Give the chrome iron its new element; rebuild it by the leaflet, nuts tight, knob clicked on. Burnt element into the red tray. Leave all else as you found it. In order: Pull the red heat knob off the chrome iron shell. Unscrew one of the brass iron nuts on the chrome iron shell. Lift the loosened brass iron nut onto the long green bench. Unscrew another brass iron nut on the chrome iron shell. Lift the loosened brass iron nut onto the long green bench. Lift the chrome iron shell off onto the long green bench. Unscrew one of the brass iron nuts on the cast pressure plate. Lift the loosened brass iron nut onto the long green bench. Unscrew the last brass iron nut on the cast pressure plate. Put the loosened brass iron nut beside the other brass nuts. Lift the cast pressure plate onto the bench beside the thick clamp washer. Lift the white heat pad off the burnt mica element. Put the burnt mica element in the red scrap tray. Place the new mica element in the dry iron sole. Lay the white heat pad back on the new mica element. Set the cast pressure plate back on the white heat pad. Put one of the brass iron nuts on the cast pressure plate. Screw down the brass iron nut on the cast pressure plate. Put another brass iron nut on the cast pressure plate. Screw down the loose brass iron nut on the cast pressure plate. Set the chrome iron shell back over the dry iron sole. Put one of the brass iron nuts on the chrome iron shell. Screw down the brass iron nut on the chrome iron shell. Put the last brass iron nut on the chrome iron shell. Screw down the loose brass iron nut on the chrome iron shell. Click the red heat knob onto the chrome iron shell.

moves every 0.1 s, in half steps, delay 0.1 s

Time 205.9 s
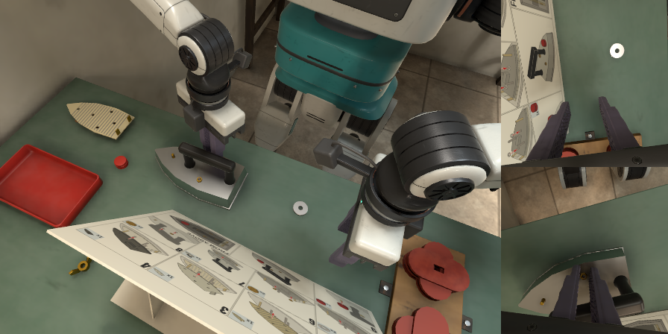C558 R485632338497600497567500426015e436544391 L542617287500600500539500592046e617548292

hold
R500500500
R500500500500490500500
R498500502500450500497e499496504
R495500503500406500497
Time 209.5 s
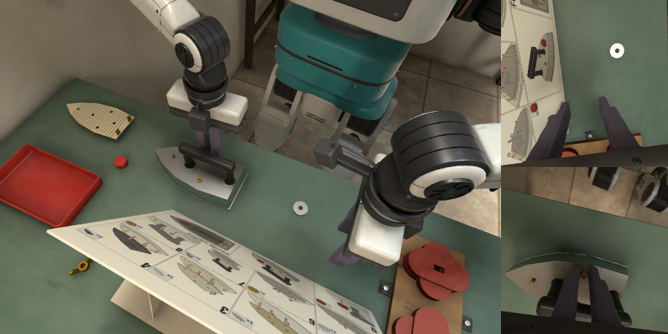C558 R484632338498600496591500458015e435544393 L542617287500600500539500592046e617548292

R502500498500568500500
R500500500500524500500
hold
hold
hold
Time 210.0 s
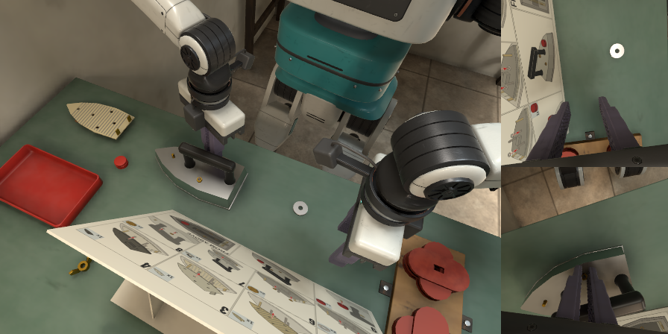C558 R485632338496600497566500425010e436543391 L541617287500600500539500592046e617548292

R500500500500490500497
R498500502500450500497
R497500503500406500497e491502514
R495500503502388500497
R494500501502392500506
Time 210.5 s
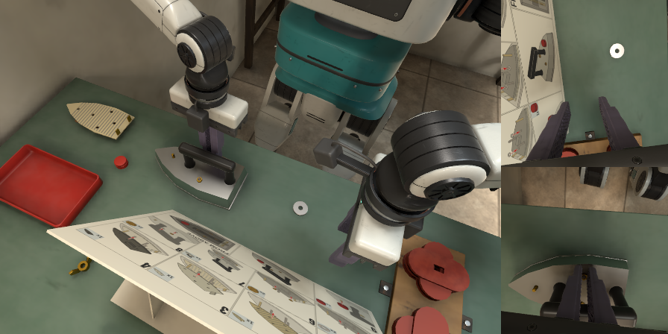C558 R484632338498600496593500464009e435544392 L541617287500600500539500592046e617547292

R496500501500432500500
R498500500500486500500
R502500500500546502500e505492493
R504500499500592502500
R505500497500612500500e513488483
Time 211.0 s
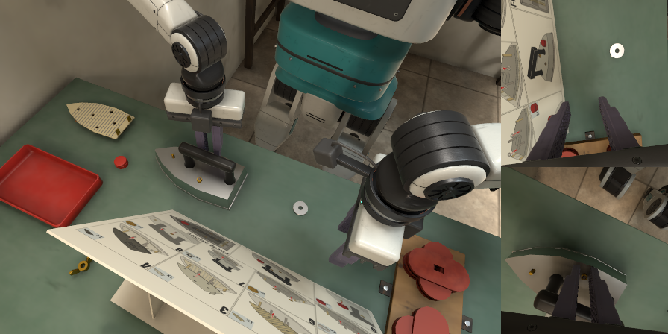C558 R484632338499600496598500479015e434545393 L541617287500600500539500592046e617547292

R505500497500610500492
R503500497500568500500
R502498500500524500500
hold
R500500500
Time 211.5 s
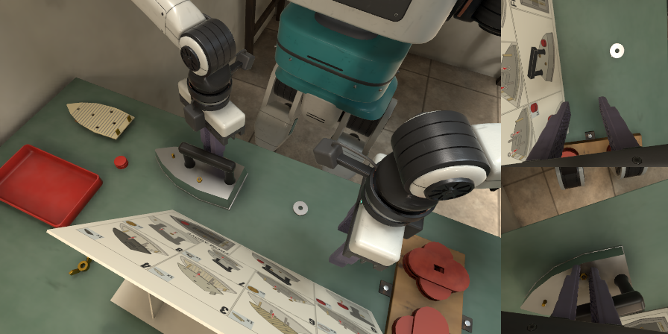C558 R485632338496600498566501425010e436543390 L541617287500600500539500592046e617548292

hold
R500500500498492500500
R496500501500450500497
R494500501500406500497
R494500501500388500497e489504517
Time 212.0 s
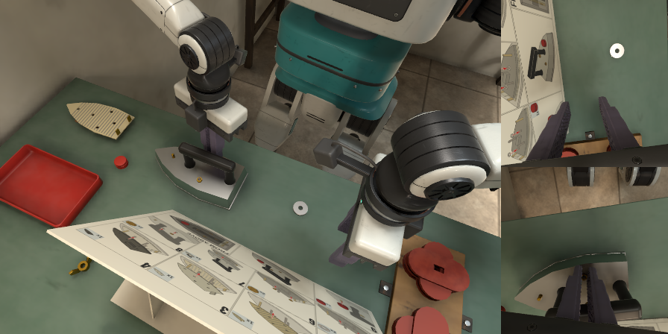C558 R484632338497600497583500444009e436543391 L542617287500600500539500592046e617548292

R494500499500392500506
R496500499500432500500
R498500498500486500500
R502500498500546500500
R504500499500592500500e510490488
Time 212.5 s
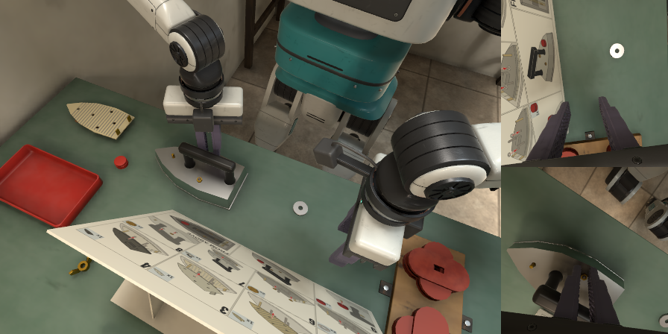C558 R483632338500600496600500496015e434545394 L542617287500600500539500592046e617548292

R506500499500612500500
R506500499500608500492
R503500497500568500500
R502500500500524500500
hold
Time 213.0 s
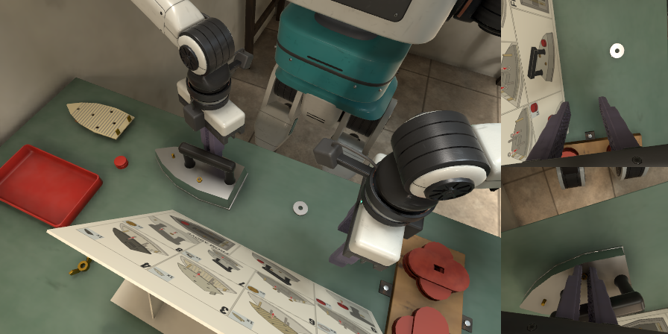C558 R485632338497600497566500425010e436543391 L542617287500600500539500592046e617548292

R500500500500492500500
R498500502500450500497
R497500503500406500497e492502512
R495500503500386500497
R494500501500392502506
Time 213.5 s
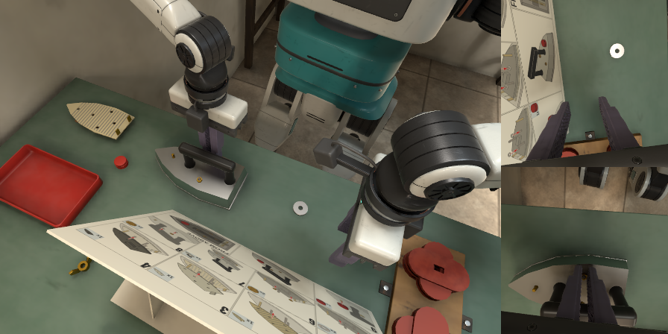C558 R484632338499600496593500464009e435544392 L541617287500600500539500592046e617547292

R496500501500434502500
R498500500500486500500
R502500500500546500500e507492492
R506500499500592500500
R505500497500612500500
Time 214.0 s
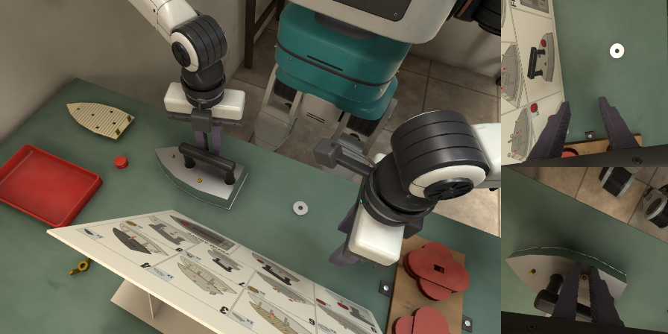C558 R484632338499600496598500478015e434544393 L541617287500600500539500592046e617548292

R503500497500608500492
R502500498500568500500e510492488
R502500500500524500500
hold
R500500500500492500500
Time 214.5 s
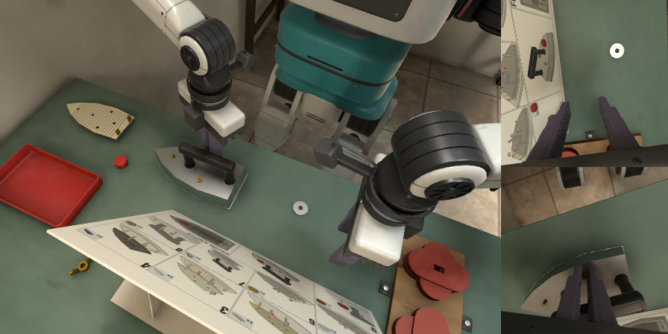C558 R484632338496600497566500425010e436543390 L542617287500600500539500592046e617548292

R498500502500450500497
R497498503500406500497
R495498503500386500497
R495500503500392500506e494502511
R496500501500434500500
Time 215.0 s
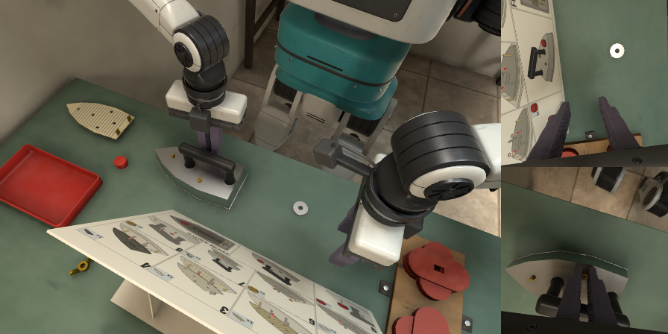C558 R484632338499600495599500484009e434545393 L541617287500600500539500592046e617548292

hold
hold
R498500502500500502500
hold
hold
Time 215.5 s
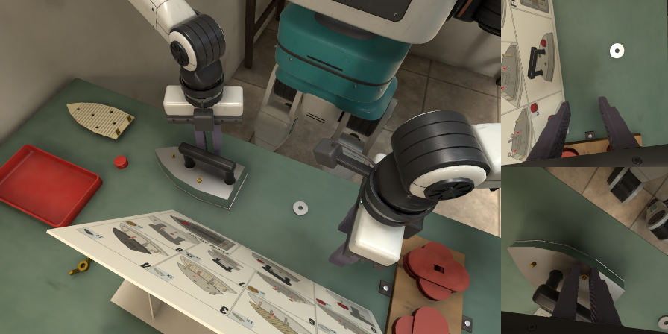C558 R483632338500600495600500503015e434544394 L542617287500600500539500592046e617548292

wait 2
R503500497502548500500
R507500496502598498500
R507500496500614498500
R503500497500608500492e511488485
R502500500500568500500
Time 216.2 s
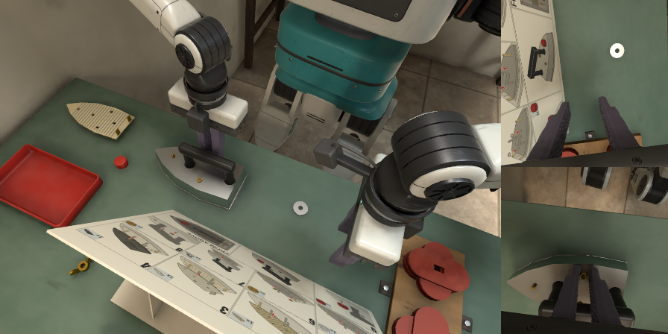C558 R484632338498600497585500448015e435544392 L542617287500600500539500592046e617548292

R502500500500524500500
hold
hold
hold
R500500500500492500497
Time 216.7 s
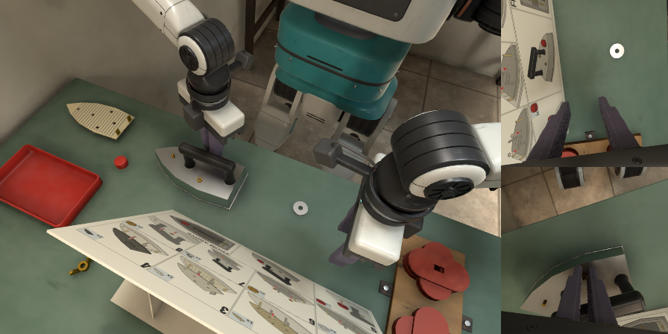C558 R485632338497600498566500425010e436542390 L541617287500600500539500592046e617548292

R498500500500450500497
R497500503500406500497
R494500501500388500497
R494500501500392500506
R496500501500432500500
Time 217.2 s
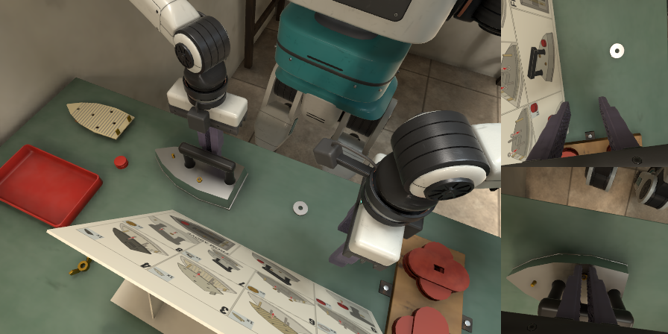C558 R484632338499600496597500474009e435544393 L541617287500600500539500592046e617548292

R500500500500486500500e502492500
R502500500500546500500
R506500499500592500500
R506500499500612500500
R505500497500608500492
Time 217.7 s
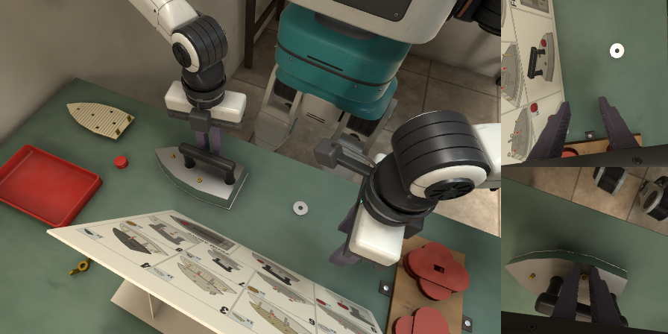C558 R484632338499600496595500468015e435544393 L542617287500600500539500592046e617548292

R502500498500568500500
R500500500500524500500
R500500500500504500500
R500500500500492500500
R498500500500450500500e499494504
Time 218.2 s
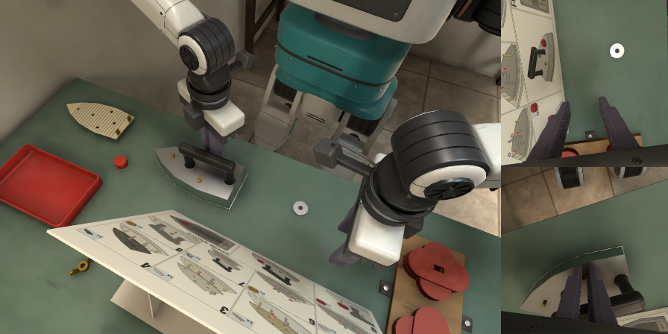C558 R485632338497600497566500425010e436544391 L541617287500600500539500592046e617548292

R497500503500406500497
R495500503500386500497
R494500501500392500506
R496500501500434500500
R498500500500486500500
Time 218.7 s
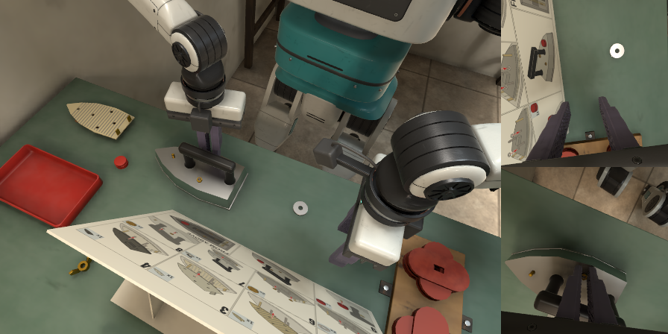C558 R484632338500600496600500493009e434545394 L541617287500600500539500592046e617547292

R502500500500546502500e505492493
R506500499500592502500
R507500496500612500500e513486483
R503500497500608500492e511488485
R502498498500568500500
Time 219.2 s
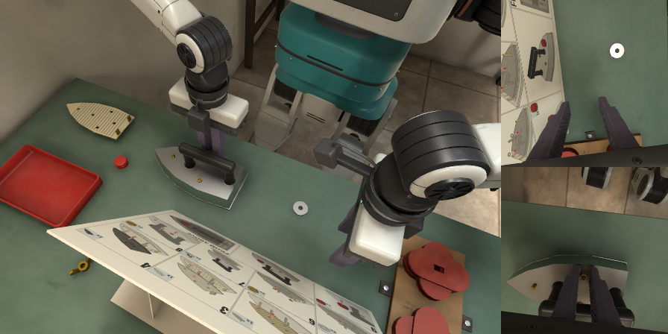C558 R484632338498600497585500448015e435543392 L542617287500600500539500592046e617548292

hold
R502500500500504498500
R500500500500492500500
R498500502500450500496
R497500503500406500500
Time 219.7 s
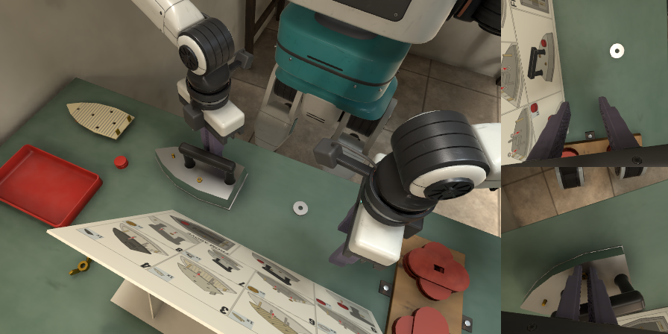C558 R485632337497600497567500426010e436543391 L541617287500600500539500592046e617548292

R495500503500386500504
R494500501500392500510e491504514
R496500501500434500506
R498500500500486502500
R502500500500546502500
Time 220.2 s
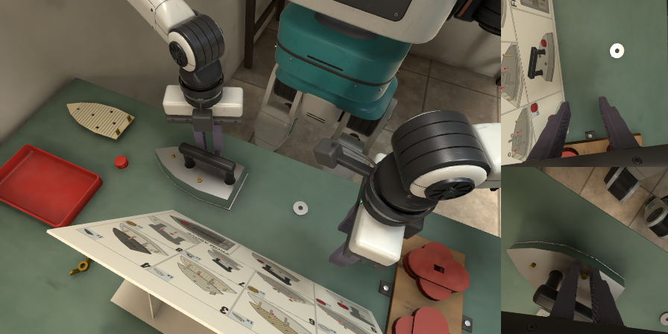C558 R483632338501600496600499502019e434545394 L542617287500600500539500592046e617547292

R506500499500592500500
R505500497500612500500e509492486
R505500497500608500492
R503500497500568500500
R502500500500524500500
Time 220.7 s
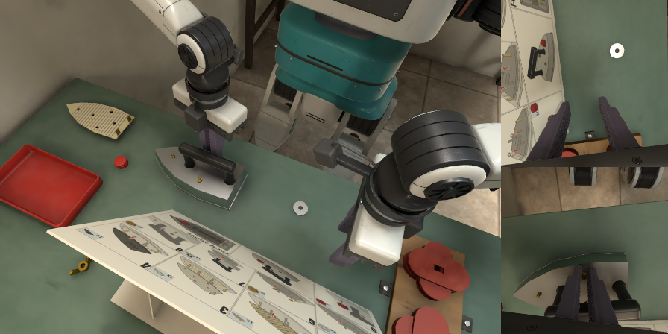C558 R484632338497600497574500432011e436543391 L542617287500600500539500592046e617547292

hold
R500500500500492498500
R498500502500450498490
R497500503500406500500e494498511
R495500503500388500500
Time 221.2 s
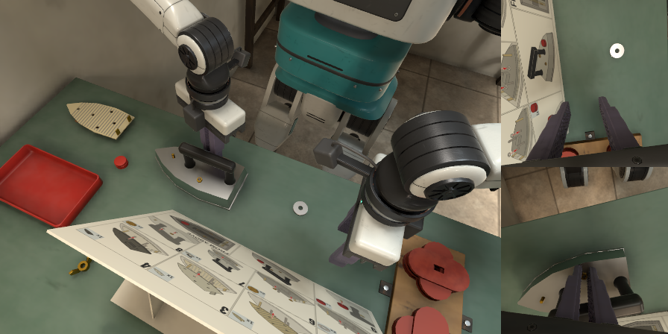C558 R484632338498600497577500436010e435544392 L542617287500600500539500592046e617547292

R494500501500392500510
R496500501500434502505
R498500500500486502500
R502500500500546500500
R504500499500592500500e506490490
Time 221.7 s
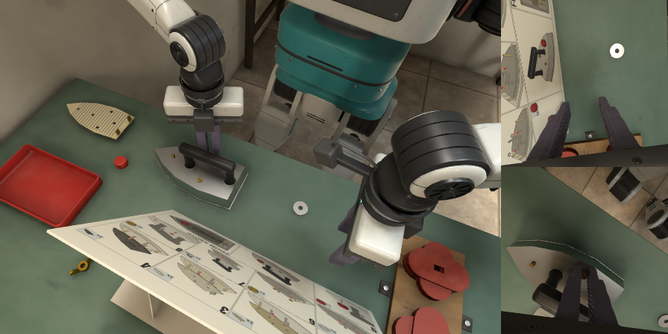C558 R484632338500600496600500501011e434545394 L542617287500600500539500592046e617548292

R506500499500612500500
R505500497500608500492
R503500497500568500500
R502500498500524500500
hold
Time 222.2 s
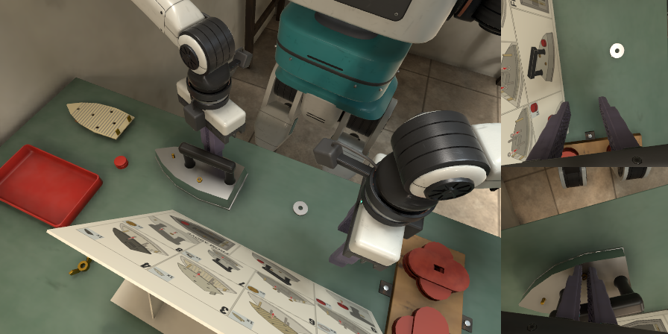C558 R485632338497600497567500426010e436543391 L542617287500600500539500592046e617547292

R500500500500492500497
R498498500500450500497
R497498503500406500497e494500511
R494496501500386498497
R494494501500392500497
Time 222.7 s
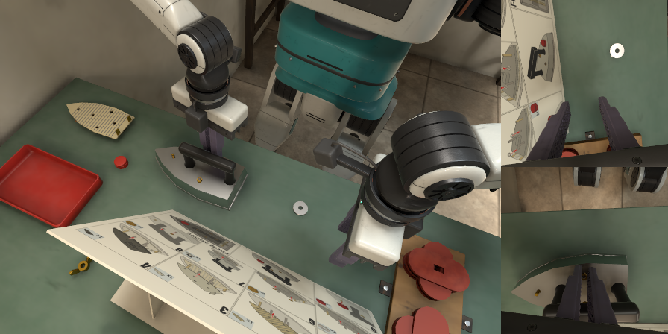C558 R484632338498600497588500453009e435544392 L541617287500600500539500592046e617548292

R496494501500434500497
R498494500500476502500
hold
hold
R500498500
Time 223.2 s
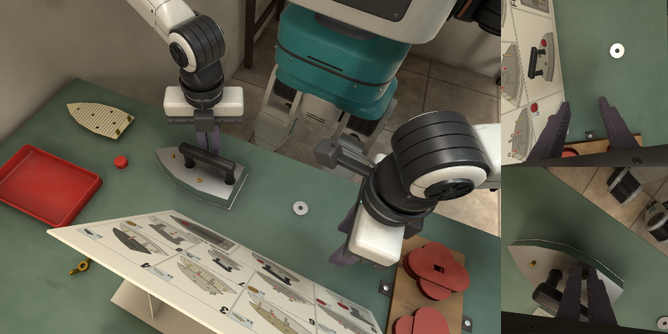C558 R484632338500600497600500504009e434545394 L542617287500600500539500592046e617548292

R500500500498500500506
hold
R500500500500510500500
R502500500500550500500e503494495
R504500499500592500500
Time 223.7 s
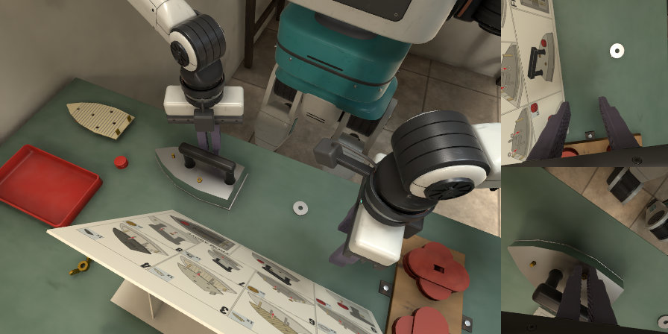C558 R483632338500600496600500501014e434545394 L541617287500600500539500592046e617548292

R506502499500612500500e509492486
R505502497500610500492
R503500497500568500500
R502500500500524498500
hold
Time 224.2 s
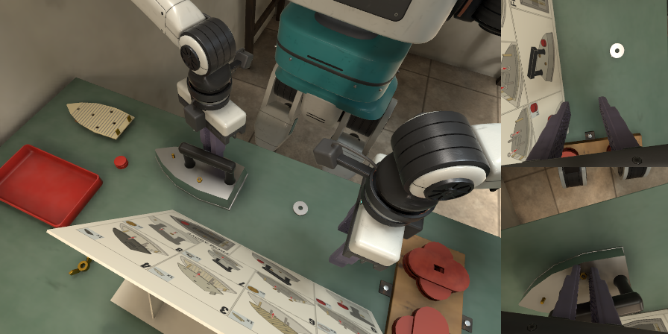C558 R485632337496600497567500426015e436543390 L542617287500600500539500592046e617547292

R500500500
hold
R500500500500490500497
R498498502500450500497e497494507
R497498503500406500497
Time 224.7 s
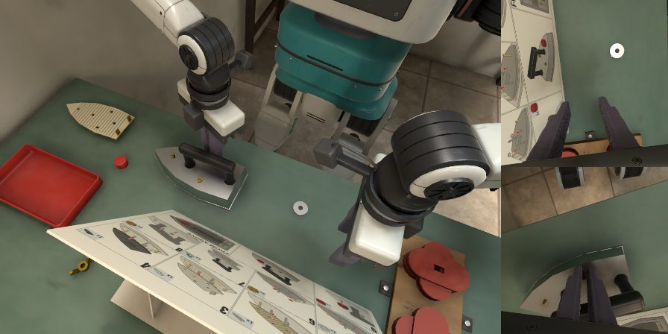C558 R485632338497600497568500426009e436544391 L542617287500600500539500592046e617547292

R495496503500386500500
R494494501500392500500
R496494501500434502500
R498494500500476502500
hold
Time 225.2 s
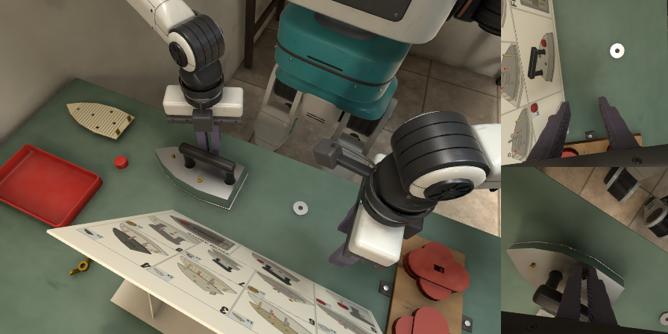C558 R484632338500600496600500502009e434545394 L541617287500600500539500592046e617548292

hold
R500498500
R500500500498502500506
hold
R500500500500510500500
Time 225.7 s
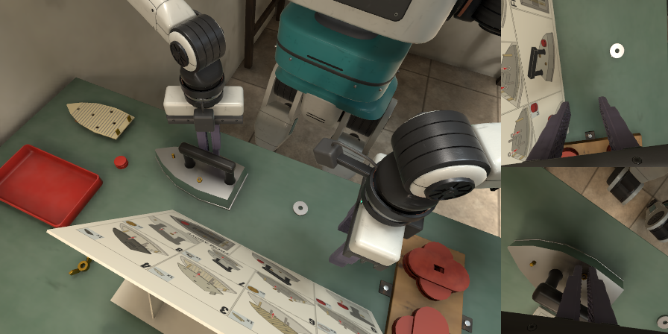C558 R484632338500600496600500504009e434545394 L542617287500600500539500592046e617547292

R502500500502550500500e507488492
R504500499500592500500
R506500499500612500500
R506502499500608500492
R503502497500568500500
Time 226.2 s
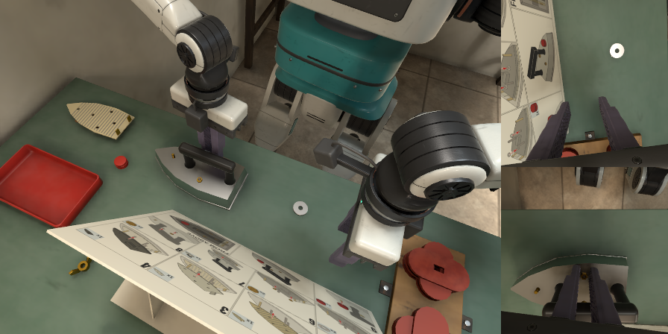C558 R484631338497600497579500439015e435543392 L542617287500600500539500592046e617548292

hold
hold
hold
hold
R500500500500492500500
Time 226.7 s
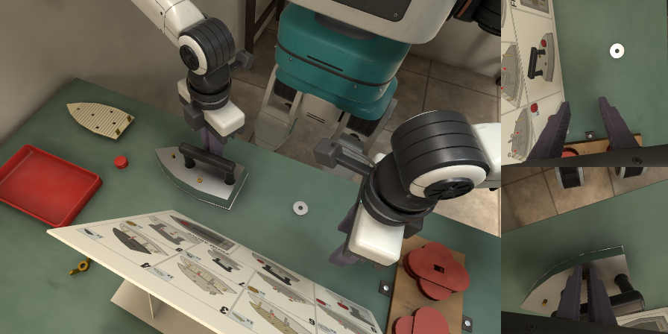C558 R485632337497600497566500425009e436543391 L541617287500600500539500592046e617548292

R498498502500452500497
R497496503500406500497e491502514
R495494503500386500497
R495494503500392500500e493500514
R496494501500432500500
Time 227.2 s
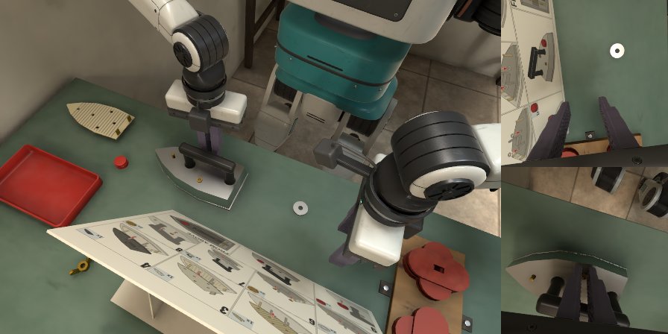C558 R484631338500600496599500484009e434545393 L541617287500600500539500592046e617547292

hold
hold
hold
R500482500
R500462500
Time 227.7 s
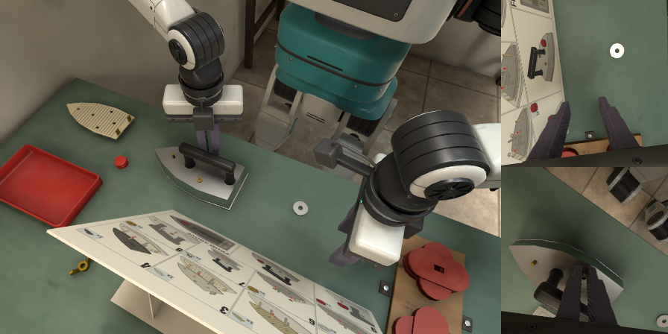C558 R483631338500600496600500504009e434544394 L542617287500600500539500592046e617548292

R500452500
R500450502
R500448500
R498452502
R490464508500504500500
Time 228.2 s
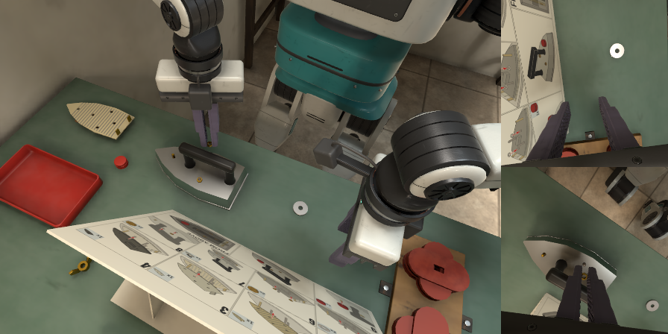C558 R484617338500600496600500504009e434539396 L542617287500600500539500592046e617548292

R477482517500512500500
R463514528500520500500e484502538
R449546540502526500500
R441566548502530500500
R436574553500534500500
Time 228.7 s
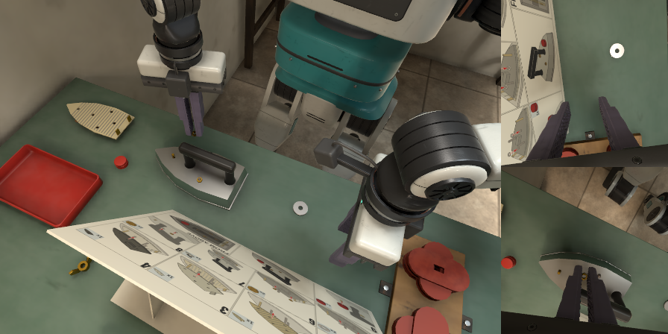C558 R474620345500600496599500487009e430539406 L542617287500600500539500592046e617547292

R438570552500534500500
R443564547500530502500
R460558533500520502500
R478552519500512500500e496516519
R490536508
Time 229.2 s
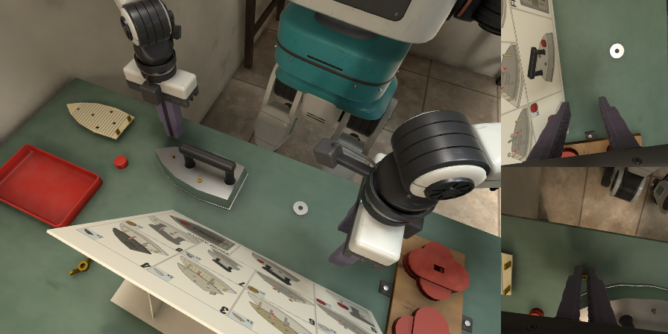C558 R460638357499600496592500462009e425549422 L541617287500600500539500592046e617547292

R496518501500502502509
hold
hold
R500500500
hold
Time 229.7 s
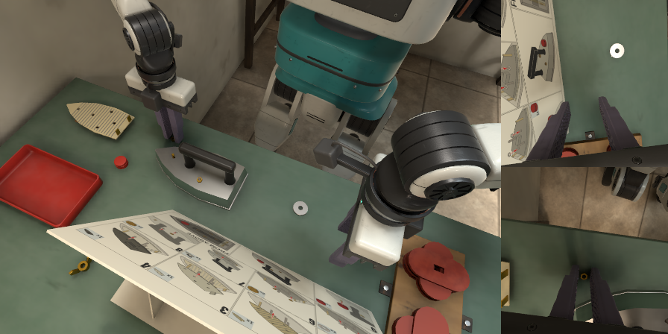C558 R459642358498600497592500460018e425551422 L542617287500600500539500592046e617548292

hold
R500490500
R500476498
R495454487500500498497
R488438474
R486446462502500500500
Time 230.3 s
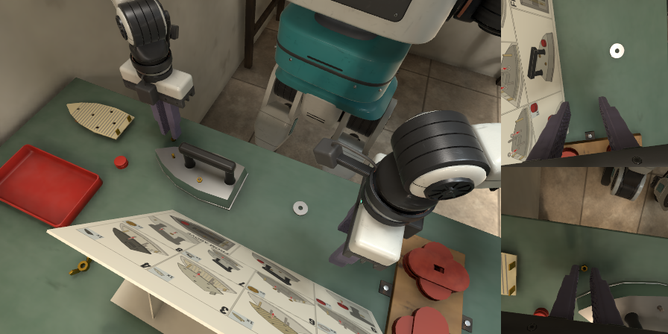C558 R458634356499600496592499460018e425549423 L542617287500600500539500592046e617548292

R485468452
R487484431504500499500
R495492413506500499500e520488414
R522494405506500499500e531488399
R550494409504500499500e540494399
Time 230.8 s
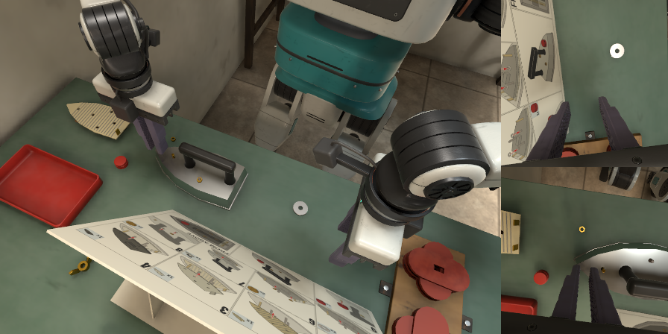C558 R456627338500600500592500460015e428545409 L541617287500600500539500592046e617547292

R575494429503500497500e542498411
R585496451e541498426
R576502471500500500500e532500448
R556506486e523498466
R527504494500500498500e511498485
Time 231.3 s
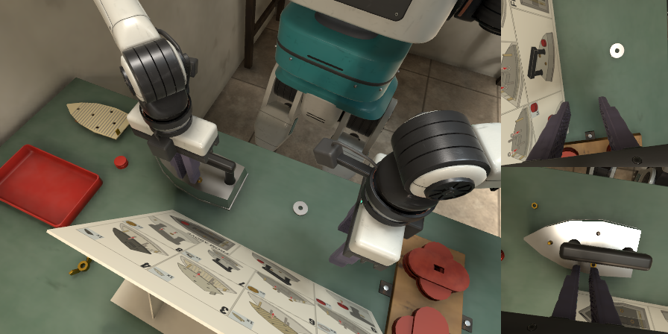C558 R475627323501600504592501460015e439544386 L542617287500600500539500592046e617547292

R508502498e502502498
hold
hold
R500500500500512500500
R498502502500524500500
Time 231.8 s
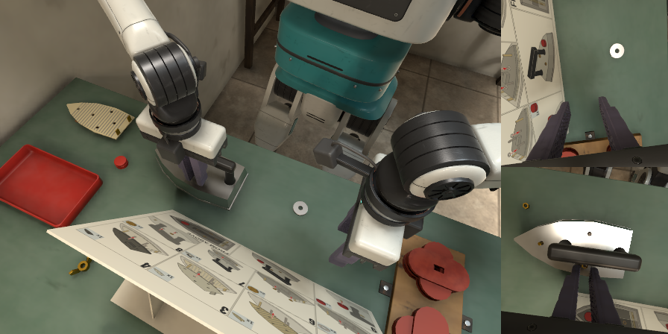C558 R478627322502600504591500459015e440544384 L542617287500600500539500592046e617548292

R498504502500528500500
R498504500500528500500
R498502500500528500500
R498502502500530500500
R498502502500530500500
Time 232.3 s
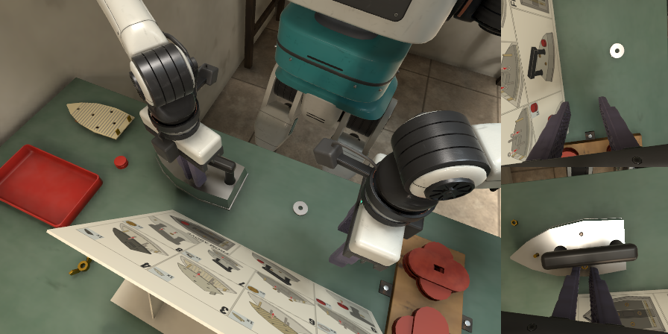C558 R477628323503600503577500436015e440544385 L542617287500600500539500592046e617548292

R498506500500526500500
R500516500500516500500
R500526500500506500485
R500520500
hold
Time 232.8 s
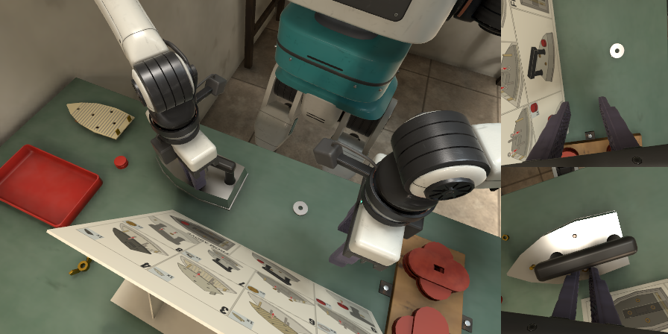C558 R477632323503600503566500425015e439545385 L542617287500600500539500592046e617548292

hold
hold
hold
R500500500500492500500
R502500500500450500500
R504500499500406500500e508504488
